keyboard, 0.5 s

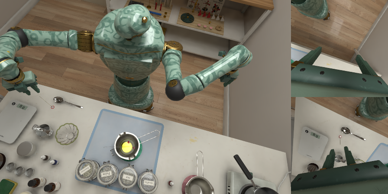R -485 704 354, -1 100 1, 93 1 36, 30. L 426 673 430, 0 100 0, 100 0 -8, 110. Base. Camera 913, 8 89 44, 100 -9 0

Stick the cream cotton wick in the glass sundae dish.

R> d3 f30 w1
